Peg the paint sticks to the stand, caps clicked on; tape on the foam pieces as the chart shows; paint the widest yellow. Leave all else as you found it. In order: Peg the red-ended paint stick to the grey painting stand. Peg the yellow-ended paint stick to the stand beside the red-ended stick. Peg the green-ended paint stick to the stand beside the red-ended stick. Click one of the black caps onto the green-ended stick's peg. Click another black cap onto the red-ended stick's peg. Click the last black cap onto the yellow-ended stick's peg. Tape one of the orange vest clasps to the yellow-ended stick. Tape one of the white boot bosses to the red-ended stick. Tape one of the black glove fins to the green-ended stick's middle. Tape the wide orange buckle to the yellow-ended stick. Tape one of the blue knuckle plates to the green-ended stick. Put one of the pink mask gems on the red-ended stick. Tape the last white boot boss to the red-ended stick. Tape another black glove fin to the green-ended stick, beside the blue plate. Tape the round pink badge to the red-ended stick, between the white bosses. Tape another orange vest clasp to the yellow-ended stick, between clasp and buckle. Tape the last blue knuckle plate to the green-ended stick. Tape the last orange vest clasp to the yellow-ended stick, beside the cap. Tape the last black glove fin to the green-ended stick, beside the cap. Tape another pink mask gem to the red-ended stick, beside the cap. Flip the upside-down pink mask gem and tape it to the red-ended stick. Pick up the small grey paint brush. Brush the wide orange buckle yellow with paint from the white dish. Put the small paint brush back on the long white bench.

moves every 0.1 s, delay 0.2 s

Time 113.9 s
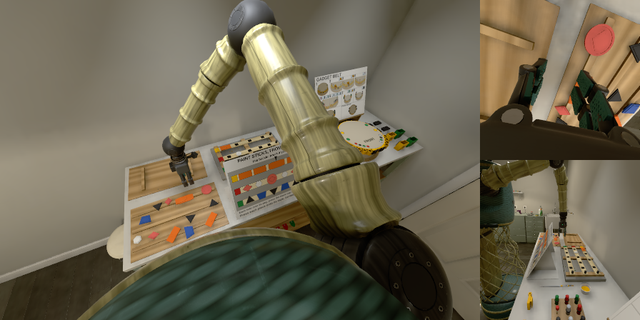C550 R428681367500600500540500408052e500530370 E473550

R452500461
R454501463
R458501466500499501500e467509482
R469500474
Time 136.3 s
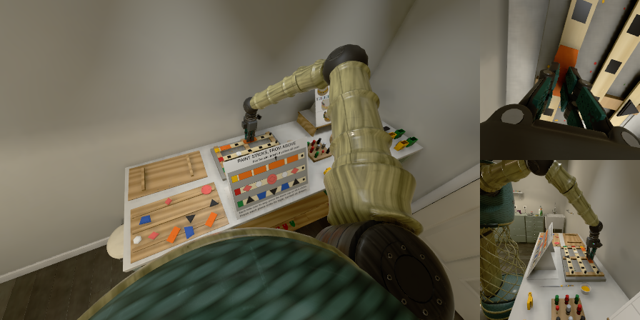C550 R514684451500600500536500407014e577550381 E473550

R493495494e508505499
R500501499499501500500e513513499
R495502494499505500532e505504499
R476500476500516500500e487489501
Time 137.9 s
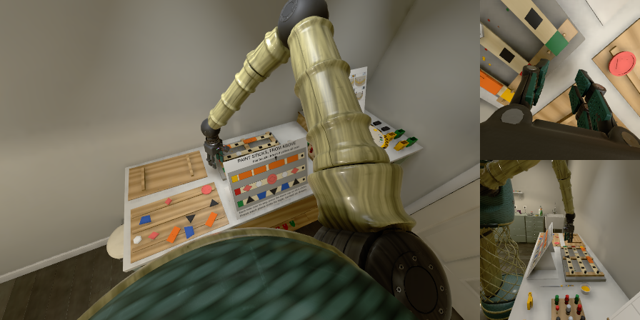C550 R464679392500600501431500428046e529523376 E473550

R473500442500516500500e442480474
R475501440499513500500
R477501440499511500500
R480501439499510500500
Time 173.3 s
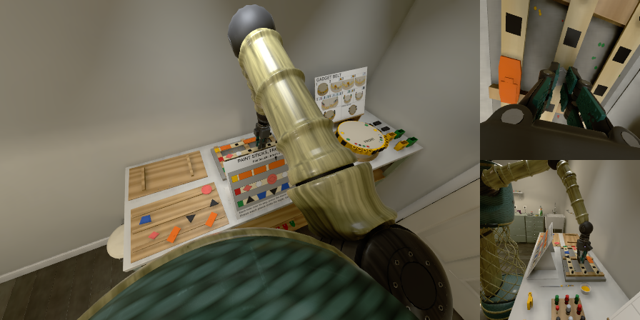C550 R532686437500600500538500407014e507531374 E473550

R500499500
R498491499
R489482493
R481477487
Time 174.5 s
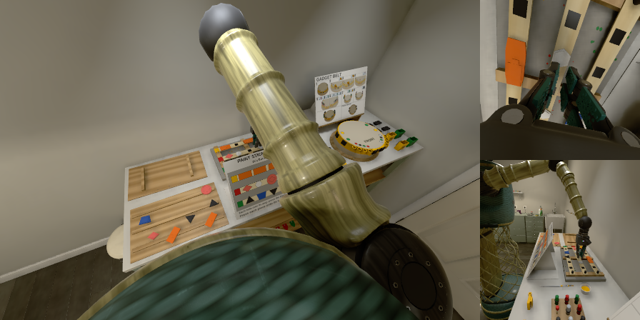C550 R527679433500600499538499407014e487532365 E473550

R459498473e471489477
R449495466e466486471
R448495464e475482473
R449496466e487475478
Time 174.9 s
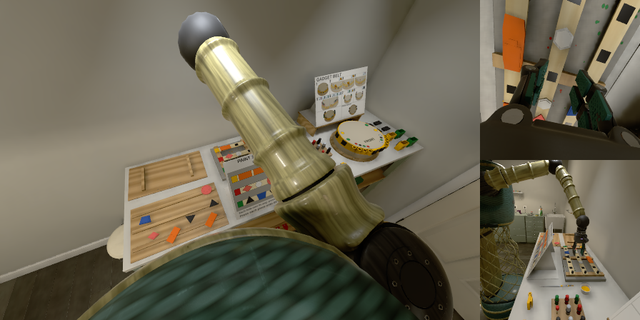C550 R515679425500600499538500407052e474530356 E473550

R451497467e494475482
R450497467e496474482
R449496467e496478483
R448495466e495481483
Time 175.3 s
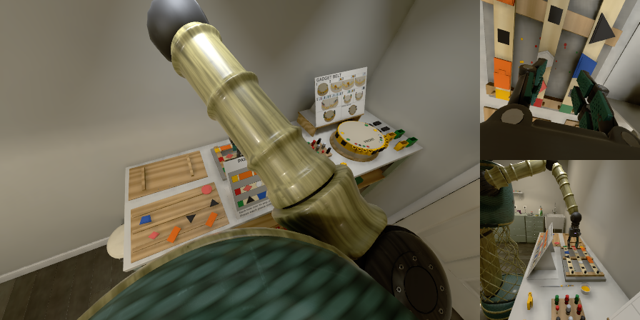C550 R496677413500600500538500407052e471522349 E473550

R449495467e489485480
R450497466e486488478
R451497467e487490479
R452497468e491490483
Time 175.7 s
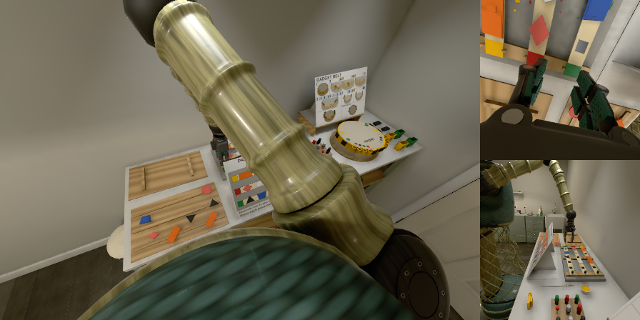C550 R472675397501600500538500407052e465513338 E473550

R458496472e496490488
R470497480500500501500e500493494
R482498488e502495498
R492499495e503498501
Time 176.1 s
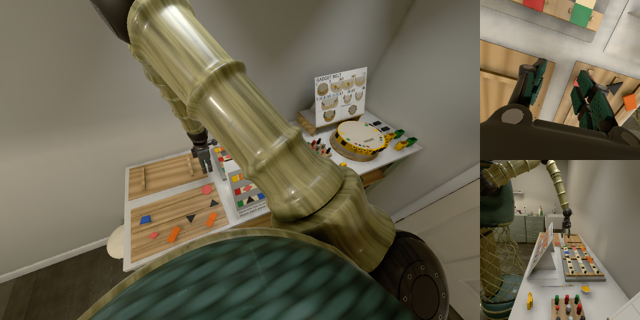C550 R453674384501600500538500407052e462509332 E473550

hold
hold
R500500500
hold
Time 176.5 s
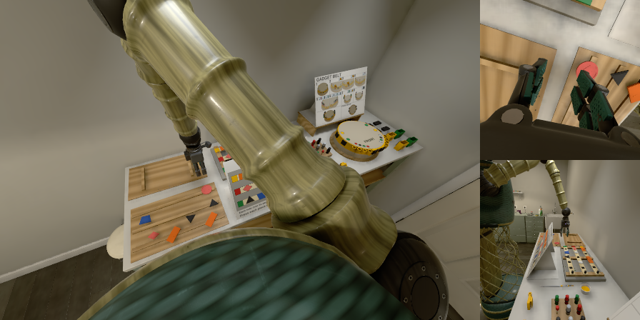C550 R450674382500600500538500407052e462509332 E473550

R499501498500500501500
R497503495500500502500
R495506491500500504500e505500506
R494508488500500505500e507500508
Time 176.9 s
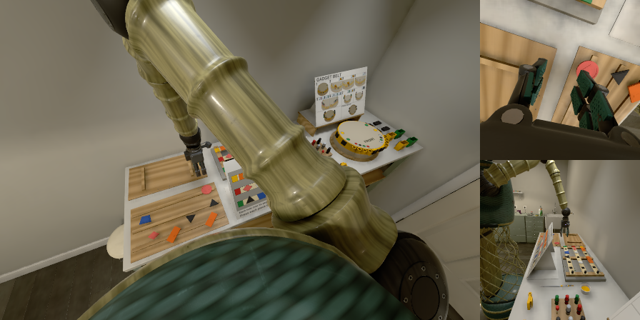C550 R449674381499600500538501407052e463508333 E473550

R493509485501500506500e511499512
R492509481502500507500e515499515
R494509479502501507500e518499517
R497509477502501505500e520500518
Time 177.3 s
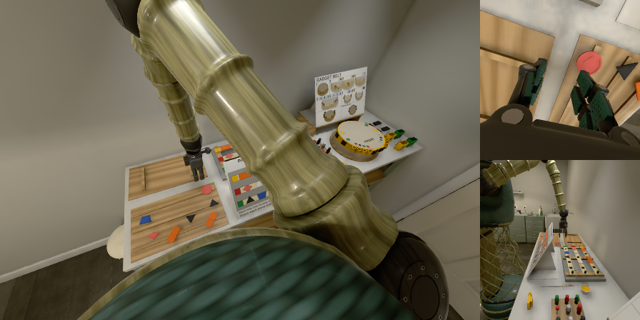C550 R446679375490599501538505408052e467509337 E473550

R500508475502501503500e522500519
R504506472502501501500e523500520
R508504471502501499500e522501519
R512503470500501496500e521501518
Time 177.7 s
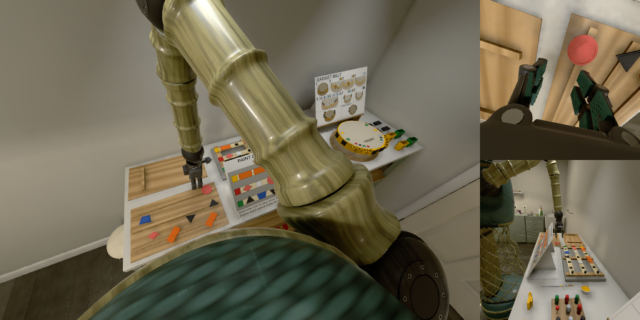C550 R446682364485599505536510407052e476509345 E473550

R514502469499500495500e520502516
R517500466497500493500e520502515
R517499468497499493500e516502511
R514498475497499494500e510501507
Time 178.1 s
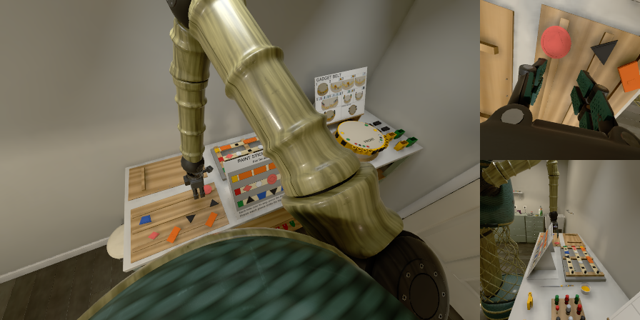C550 R451683351492600504536507407052e486509352 E473550

R510498479497499495500e509502507
R507498485497499497500e508501506
R504499492498499498500e506502505
Re504501503
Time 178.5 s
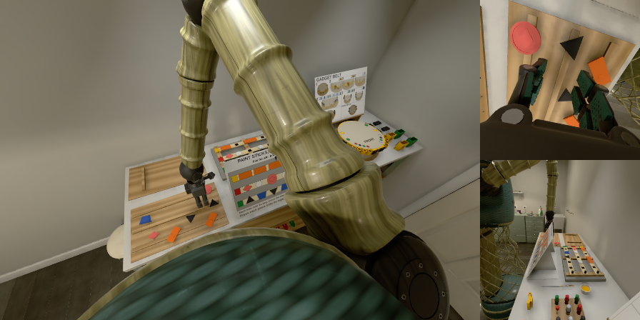C550 R456682343499600501537501407052e488510354 E473550

hold
R500500500
hold
hold
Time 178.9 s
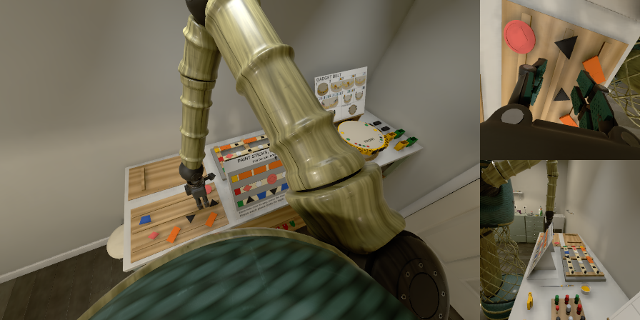C550 R456682342500600500538500408052e490510355 E473550

R503502501502500495500
R508504504505500489500
R519511510508500482500e476512493
R528517515509500479500
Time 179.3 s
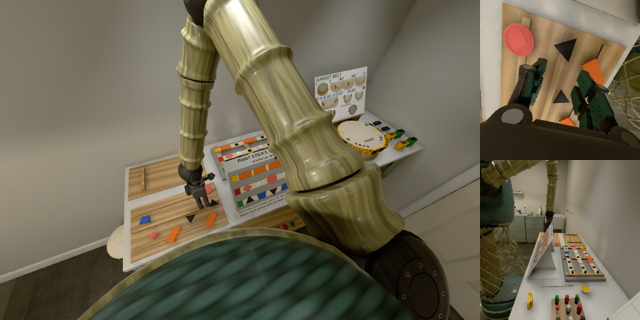C550 R457682342505600502538500408052e488510355 E473550

R526518513507500482500
R517516508505500489500
R509514504503500495500
R505513501501500498474
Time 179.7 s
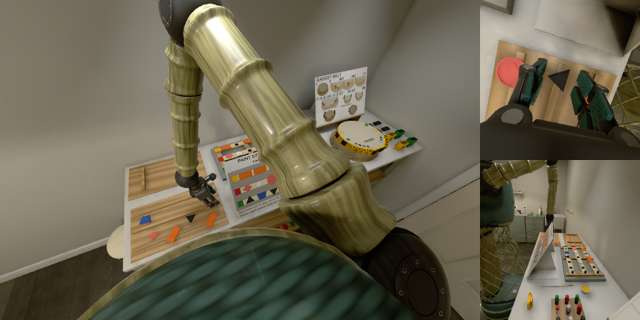C550 R468690348531594513538500407052e476519351 E473550

hold
R501502501
R500502501500500500493
hold
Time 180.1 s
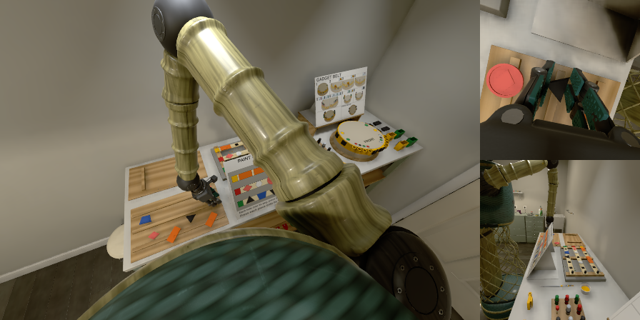C550 R469693348532594513538500407026e474522351 E473550

hold
R500500500
R499494500
R497486500500500500503e508489500
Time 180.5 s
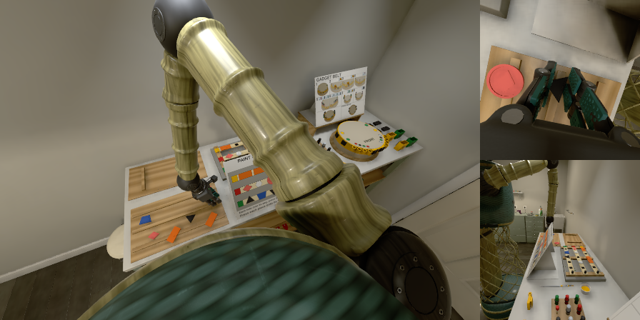C550 R469693348533594513538500407024e474522351 E473550

R491473503e516479500
R486466509e523475502
R487474528e529486511
R491486546e532499520
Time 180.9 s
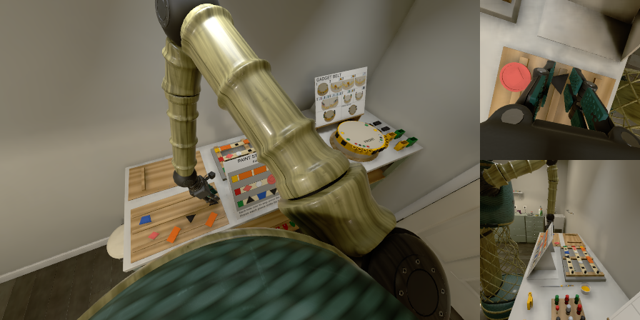C550 R466683350533594514538500407027e480514351 E473550

R501495557e533506524
R511499557e533507523
R523500551e533506520
R532499547501500500500e534503517
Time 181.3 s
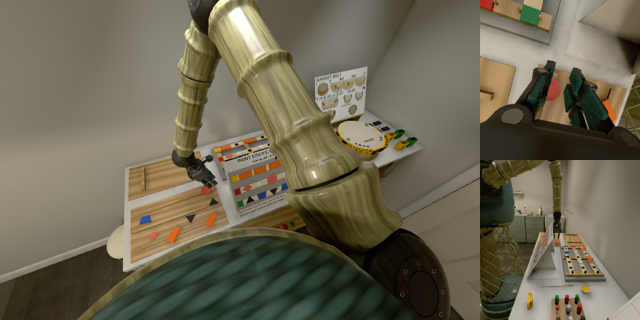C550 R466679371533594513538499407027e494515360 E473550

R539499544e534501515
R542500540e534499513
R541501536e533501512
R536501531e529503510
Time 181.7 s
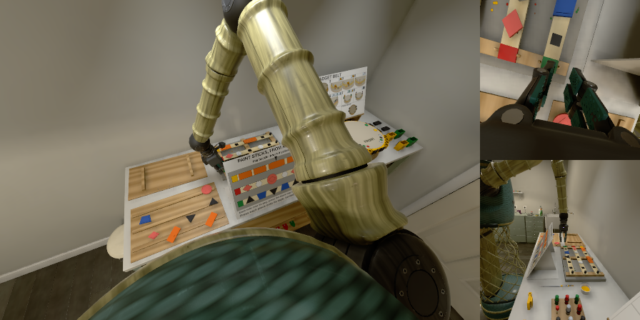C550 R481679391533594513538500407027e509516367 E473550

R525504522e519504507
R514506512e508505505
R506504505
R501501501
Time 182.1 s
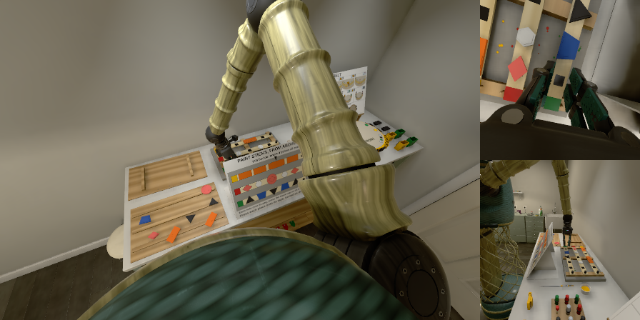C550 R493681401532594513538500407027e519518371 E473550

hold
hold
R493499495500500500525
R485500489
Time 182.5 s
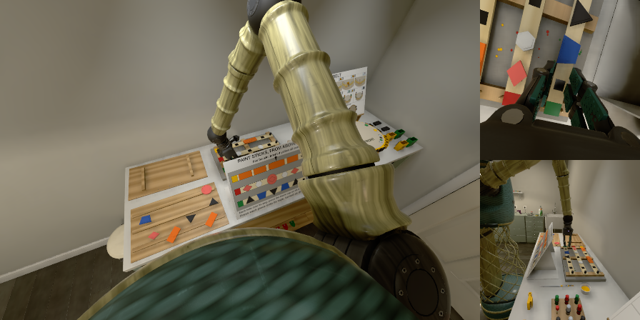C550 R493681401533594513538500407027e519518371 E473550

R474499478
R464499469500501501500e476499492
R458499461499501503500
R460500456498501505500
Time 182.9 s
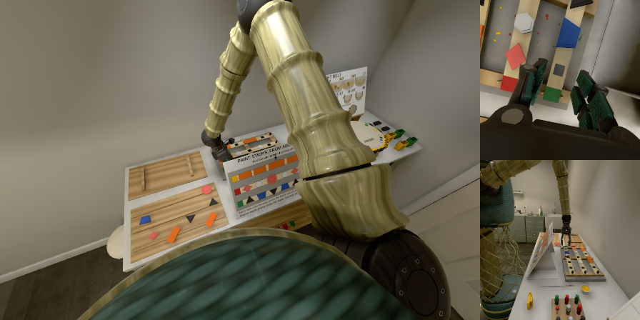C550 R483681393532594513537500407052e511518369 E473550

R463500452497501507500
R466500449496502509500e487495492
R470501445496503511500e490494493
R475501443495503512500e488492490
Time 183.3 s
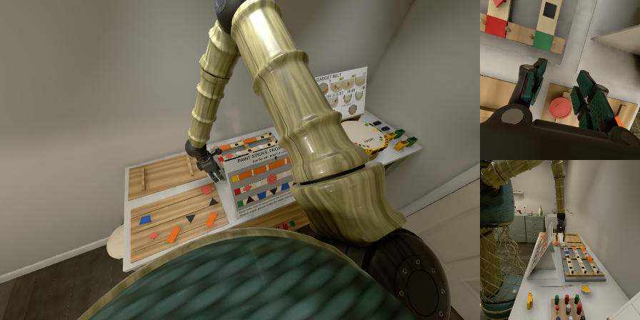C550 R469681375525596510536501407052e502516365 E473550

R480501444494502513500e485490487
R484500449495502513500e481488483
R490500461496502510500e480489482
R495500475497502507500e484493486
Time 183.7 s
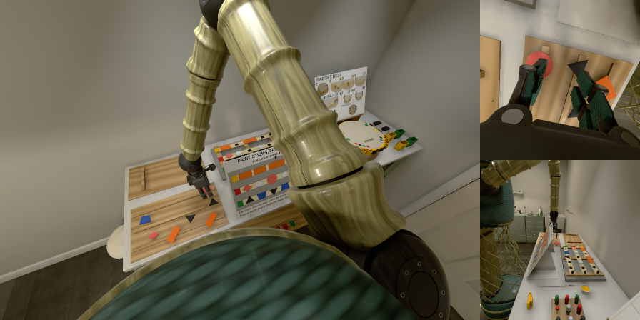C550 R458682352508600503533500405052e495513360 E473550

R498500488e493497494
Re500499500
Re503501502
Re502500501
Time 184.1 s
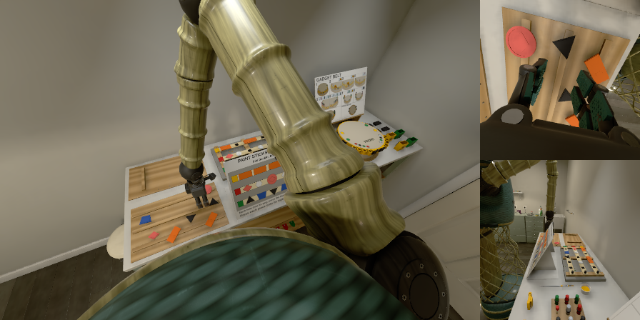C550 R456682343500600500531500405052e487509353 E473550

hold
R500500500
R502504502
R505509505
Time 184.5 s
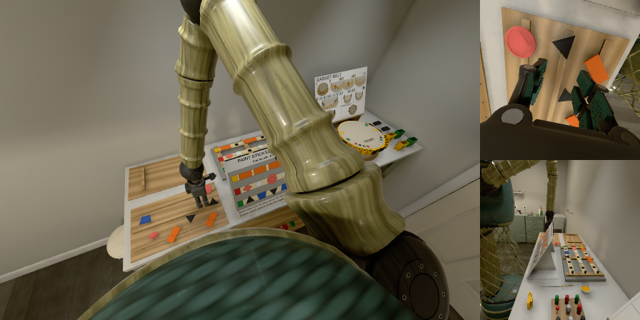C550 R457682343500600500530500405052e488509353 E473550

R510517508500501500500
R513522509500502500500e496518509
R512521508e511522520
R509517507e513519519
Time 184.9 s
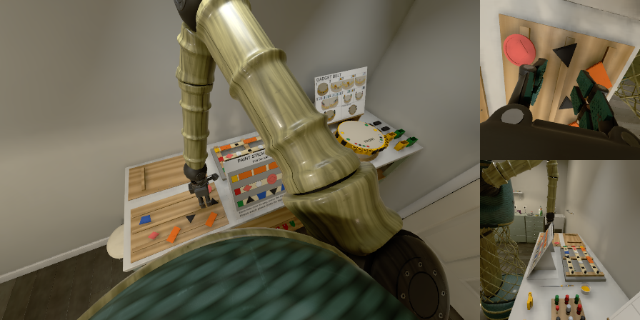C550 R460688346500600500529500404052e486514355 E473550

R506513504
R502510501500500500474
R500505500
hold
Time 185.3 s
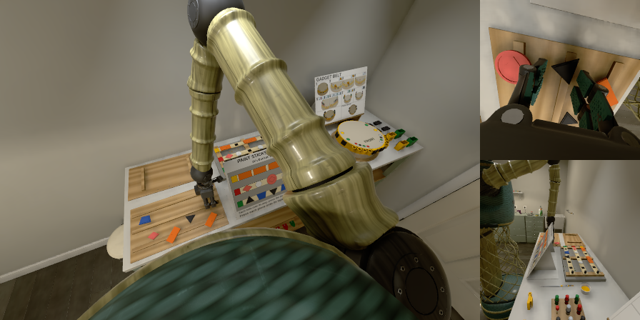C550 R463695348500600500529500404050e489521361 E473550

R501500500
R500499500
R497493498
R493485497
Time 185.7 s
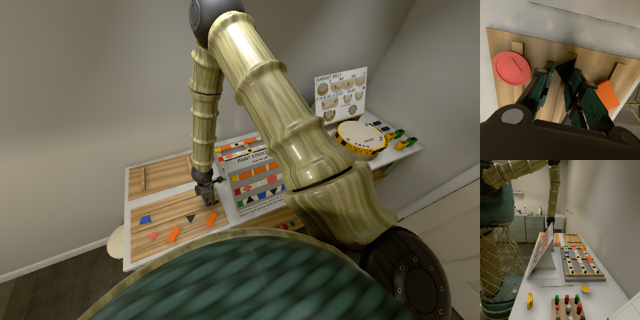C550 R463695348500600500529500404027e489521361 E473550

R486471495e501474486
R481462498e519472494
R487470520500498500500e545488516
R498484543500495500500e562507533
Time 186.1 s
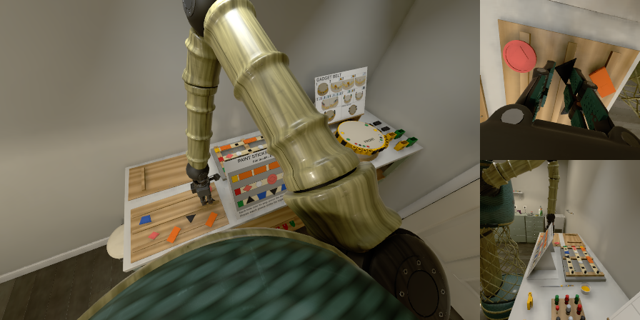C550 R458684347500600500529500404027e491511357 E473550

R510495557499495500500e566517537
R518499559499496500500e562518531
R525499554500496501500e558515523
R532499549e554512517
